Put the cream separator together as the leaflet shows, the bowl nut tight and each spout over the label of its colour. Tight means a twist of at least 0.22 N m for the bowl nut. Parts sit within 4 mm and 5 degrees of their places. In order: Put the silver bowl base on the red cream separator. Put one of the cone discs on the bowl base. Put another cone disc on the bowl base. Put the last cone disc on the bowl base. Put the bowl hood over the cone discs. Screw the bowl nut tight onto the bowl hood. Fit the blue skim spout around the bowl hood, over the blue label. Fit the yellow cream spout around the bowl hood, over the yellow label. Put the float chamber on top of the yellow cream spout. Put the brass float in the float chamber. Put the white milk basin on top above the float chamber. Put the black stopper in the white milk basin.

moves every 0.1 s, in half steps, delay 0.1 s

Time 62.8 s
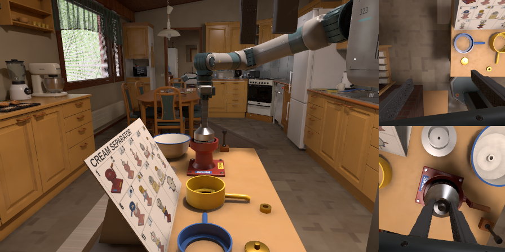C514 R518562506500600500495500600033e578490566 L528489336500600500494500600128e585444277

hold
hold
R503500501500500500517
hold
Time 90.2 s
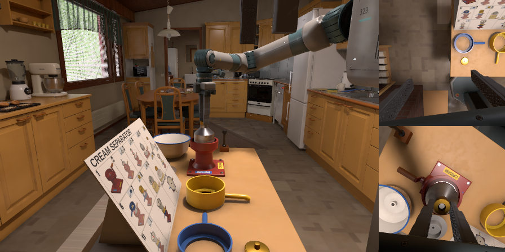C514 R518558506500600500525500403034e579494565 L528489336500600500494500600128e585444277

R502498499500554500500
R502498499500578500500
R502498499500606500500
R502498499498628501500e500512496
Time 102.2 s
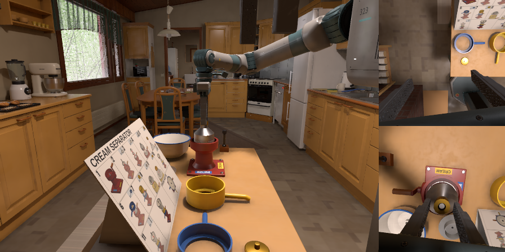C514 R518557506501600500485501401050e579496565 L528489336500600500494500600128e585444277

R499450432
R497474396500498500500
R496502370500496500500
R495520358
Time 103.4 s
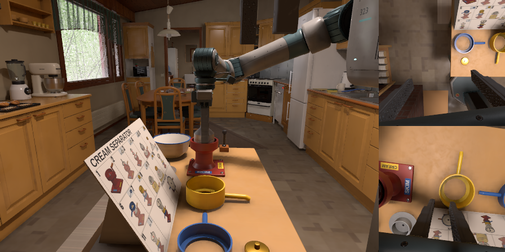C514 R515561448500600501490501401032e551504527 L528489335500600500494500600128e585445277

R496532353498496501500
R496532353
R497532353499496503500
R496532353
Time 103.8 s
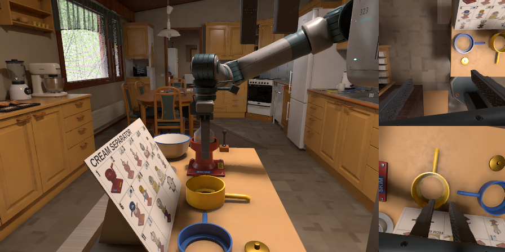C514 R514567421501600500491500400032e544508500 L528489335500600500494500600128e585444277

R497536357
R495548369499498503500
R497562385
R499580410
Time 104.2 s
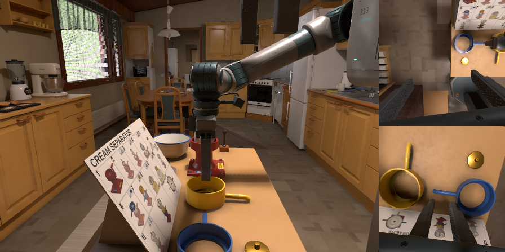C514 R513575399500600501493501400032e544510478 L528489335500600500494500600128e585444277

R498590436498498501500
R500586461
R500574483
R500548496
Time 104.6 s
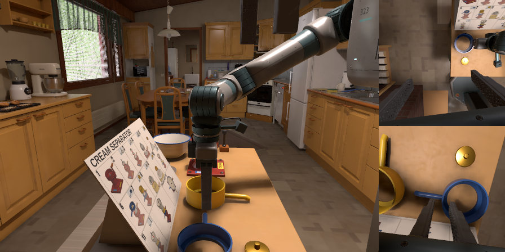C514 R513587390501600501493501400032e546514469 L528489335500600500494500600128e585444277

hold
hold
R503502501
hold
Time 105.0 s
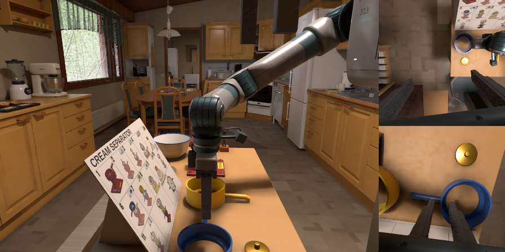C514 R513592390500600500494500400032e548516467 L528489335500600500494500600128e585444277

hold
R499512503501500502500
R498528505
R498548505
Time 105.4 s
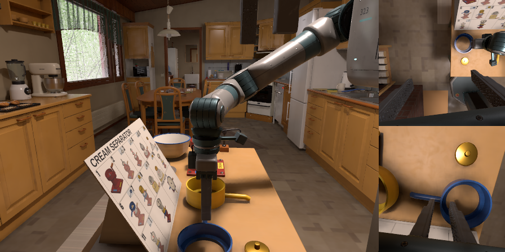C514 R513593390500600500494500400032e548516467 L528489335500600500494500600128e585444277

R497558503
R499554503
R501544502
R501528504
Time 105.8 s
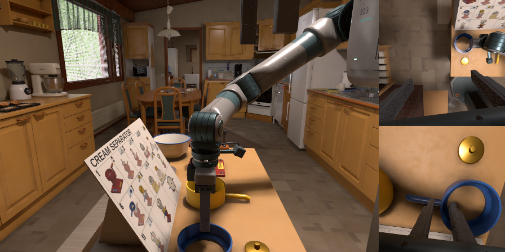C514 R512602390500600501494501400032e550519465 L528489335500600500494500600128e585444277

hold
hold
R501508502498502501467
hold
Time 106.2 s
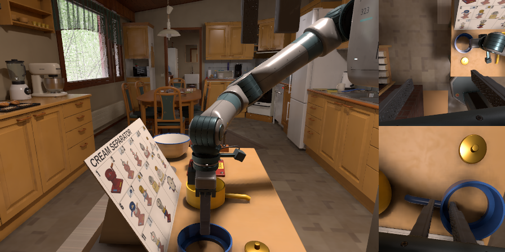C514 R512603390499600501494501400027e551520464 L528489335500600500494500600128e585444277

R503508501
hold
hold
hold
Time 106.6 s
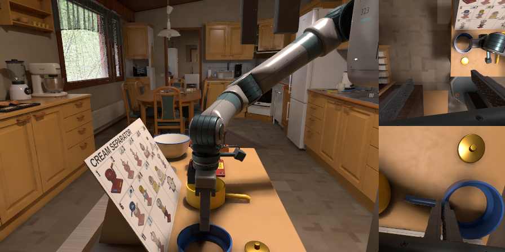C514 R512603390499600500493500400004e551520465 L528489335500600500494500600128e585445277

hold
R502512506502500499500
hold
hold
hold
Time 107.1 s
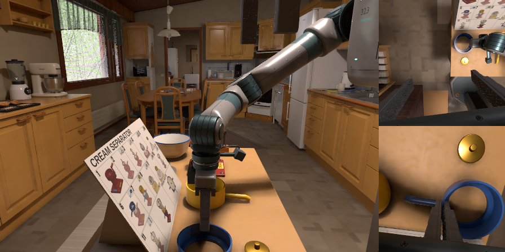C514 R512603390499600499493499400004e551520465 L528489335500600500494500600128e585445277

R504492505
R505468507
R504426509502496499500
R503384512500490500500
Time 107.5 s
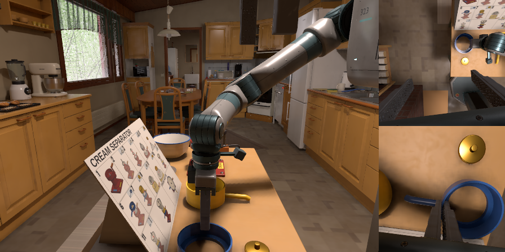C514 R512600390499600500493500400004e550519466 L527490335500600500494500600128e585445277

R505366524500480500500
R506366536500470500500
R506384547499460498500
R504406554501454497500
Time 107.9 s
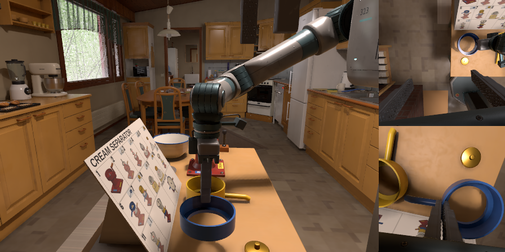C514 R512579395498600500508500400004e544510475 L528489335500600500494500600128e585444277

R504428559501450497500
R504444559502450499500
R507456560500448500500
R507466560500448500500
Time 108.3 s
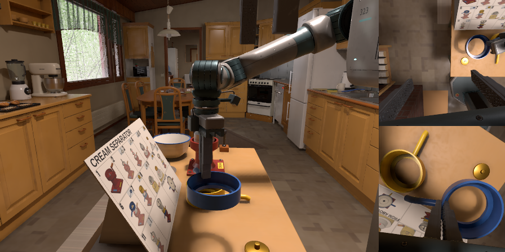C514 R513570403499600501531501405004e541505482 L528489335500600500494500600128e585444277

R507472560499450498500
R506474558499450498500
R504476559499450498500
R504476559500450500500
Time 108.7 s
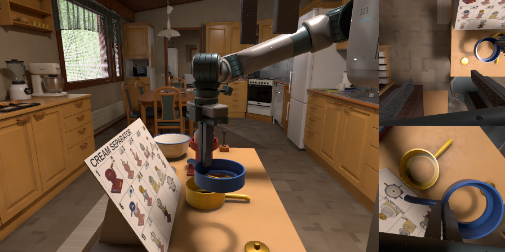C514 R513565413499600500560500420004e540500494 L528489335500600500494500600128e585444277

R506478558502450499500
R506478558502450499500
R504476559502448499500
R504476559500448500500
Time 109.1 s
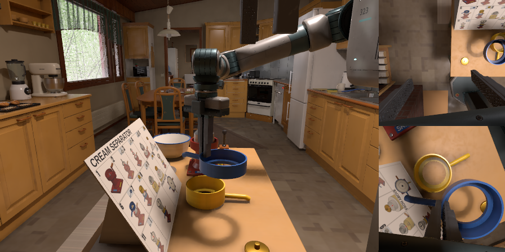C514 R514562422499600500580501440004e540496503 L528489335500600500494500600128e585444277

R506478558500450500500
R507478560499450498500
R507476560499450498500
R504476559499450498500
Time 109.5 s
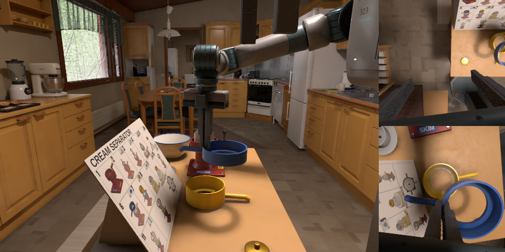C514 R514559431499600500594501465004e541493512 L528489335500600500494500600128e585444277

R506478558500450500500
R504478559502450499500
R506478558502450499500
R504476559500450500500
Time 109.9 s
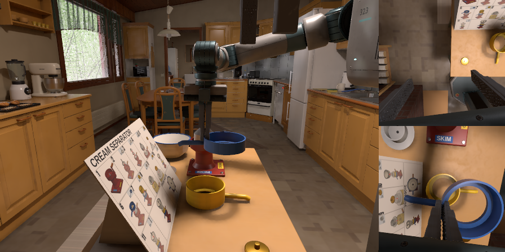C514 R514556440499600500600501492004e543489520 L528489335500600500494500600128e585445277

R506478558500450500500
R506478558500448500500
R506478558502448499500
R504476559502450499500
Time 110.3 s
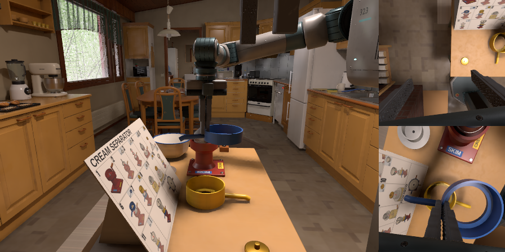C514 R515553448499600500598501517004e545486527 L528489335500600500494500600128e585445277

R504476559502450499500
R506478558499450498500
R507478560499450498500
R506478558500450500500
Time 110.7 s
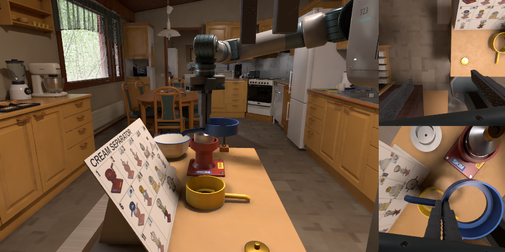C514 R515550457499600500590501544004e548483535 L528489335500600500494500600128e585445277

R506476558502450499500
R504476559502450499500
R506478558502450499500
R505478556502450499500
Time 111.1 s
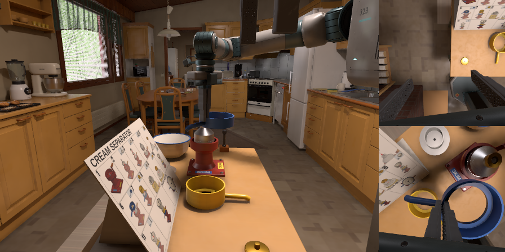C514 R516546466499600500574500567004e552480542 L528489336500600500494500600128e585445277

R506478558502450499500
R506476558502450499500
R504476559500450500500
R506478558500450500500
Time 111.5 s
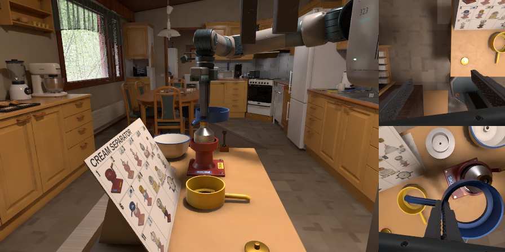C514 R516543477499600500549500587004e558476551 L528489336500600500494500600128e585445277

R505480556500448500500
R505484556502448499500
R505502556502450499500
R504526552502456499500
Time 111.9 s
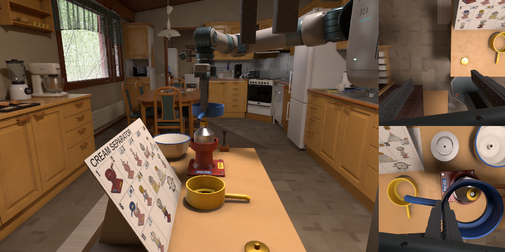C514 R517540484499600500526500597004e562474556 L528489336500600500494500600128e585445277

R505556539502468499500
R503578523
R504586509500492500500
R501582502
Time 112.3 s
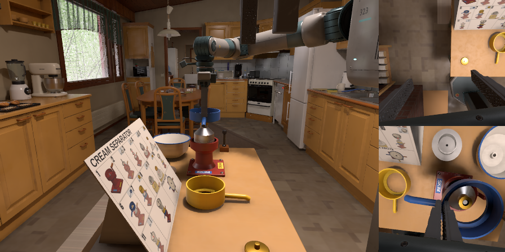C514 R517551490500600500509500600004e566479559 L528489336500600500494500600128e585445277

R503578501
R503576501
R503568501
R502558499
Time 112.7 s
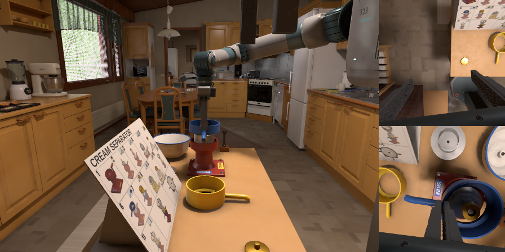C514 R517564491500600500508500600004e567484558 L528489336500600500494500600128e585445277

R502538499
hold
hold
hold
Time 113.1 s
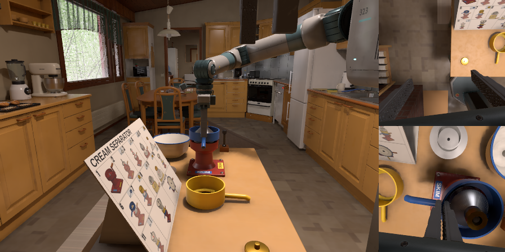C514 R517569491500600500508500600004e567487558 L528489336500600500494500600128e585445277

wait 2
R502500499
R501500497501500497500
R501502497500500496500
R501502497
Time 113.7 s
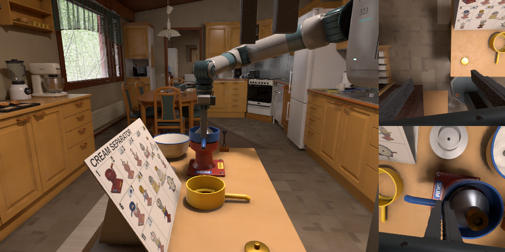C514 R517570490500600500508500600004e567487558 L528489336500600500494500600128e585445277

R499504498
R502506499499498498500
R503508501
R503508501
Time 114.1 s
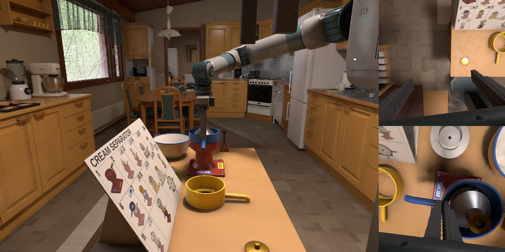C514 R517571490502600500508500600004e566488557 L528489336500600500494500600128e585445277

R503508501
R502510499
hold
R500498500500500500500
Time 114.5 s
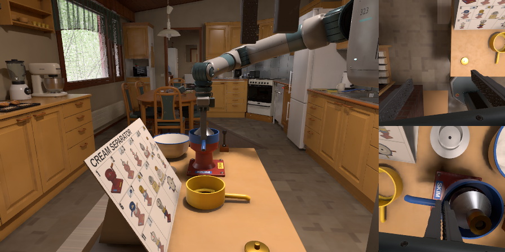C514 R517571490501600500508500600004e566488557 L528489336500600500494500600128e585444277

hold
hold
R503498501
hold
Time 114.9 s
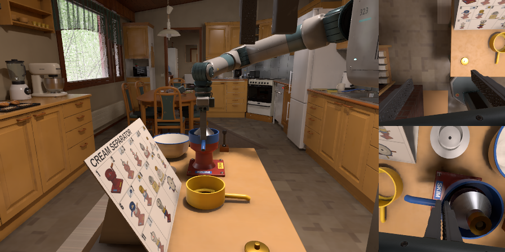C514 R516571490502600500508500600004e566488557 L527490336500600500494500600128e585445277

hold
R503498501499500498515
R502498499499500498509
hold
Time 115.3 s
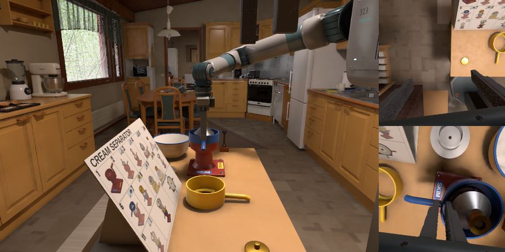C514 R517571490502600500507500600013e566488557 L528489336500600500494500600128e585445277

hold
R503496501
R503482501
R503462501
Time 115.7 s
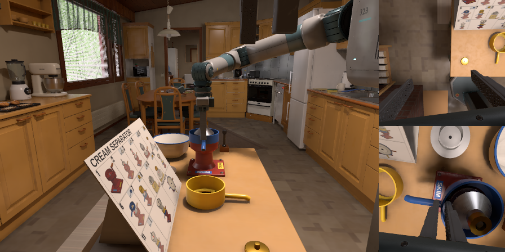C514 R516571490502600500507500600013e566488557 L528489336500600500494500600128e585445277

R502436499
R504416499
R503402492500504500500
R506400483500508500500
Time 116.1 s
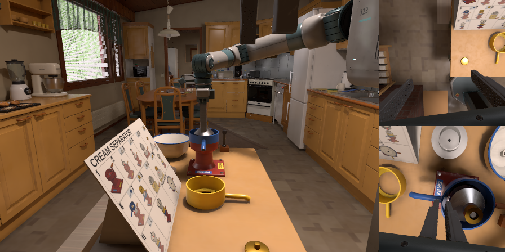C514 R516561490502600500508500600013e566484558 L528489336500600500494500600128e585445277

R511440451500518500500
R519490417500530500500
R524534392502540499500
R526556380503544501500
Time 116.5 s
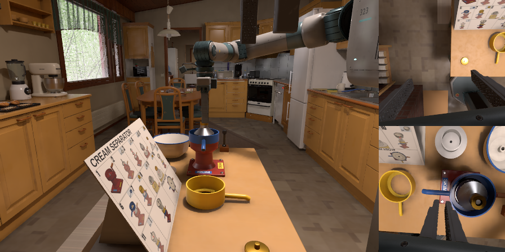C514 R518553482502600500519500598013e563481555 L528489336500600500494500600128e585445277

R525566378501544502500
R526572382499544503519
R523580396499538503500
R521590412499534503500e475562426
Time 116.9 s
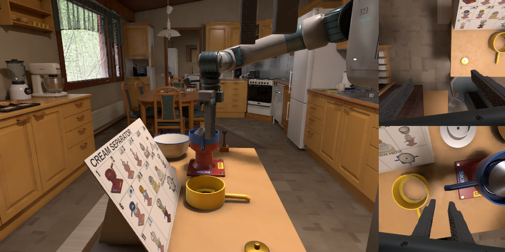C514 R522566460501600500544499590032e553492539 L528489335500600500494500600128e585445277

R516598433499524503500
R511600452499518503500
R508590471
R507572484498506501500
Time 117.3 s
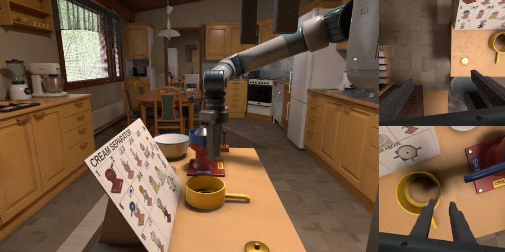C514 R524580452501600500554499584032e552499532 L528489335500600500494500600128e585444277

R504546494
hold
hold
hold
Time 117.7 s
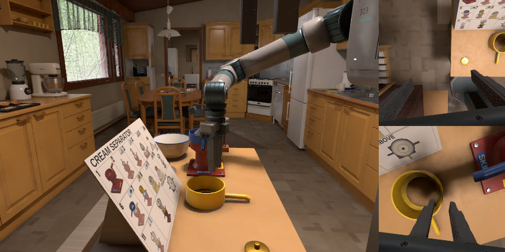C514 R524587450500600500556500583032e553505529 L528489335500600500494500600128e585444277

hold
hold
R503516501
R501534502
R501554502
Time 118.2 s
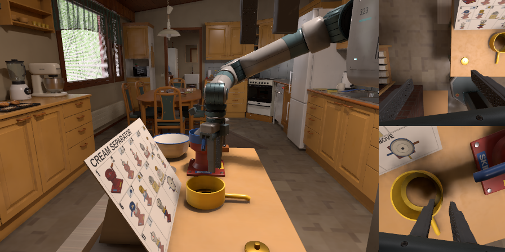C514 R524590450500600500556500583032e553506529 L528489335500600500494500600128e585444277

R500562500501500502500
R500560500
R503550501
R503530501
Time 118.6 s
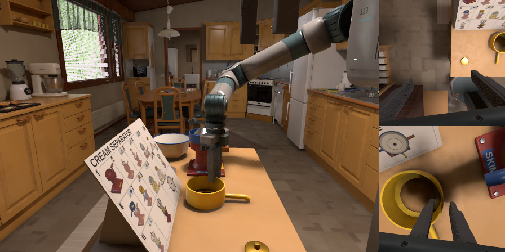C514 R524598450500600500556500583032e554510527 L528489335500600500494500600128e585444277

hold
R503504501
hold
R501500502500500500468
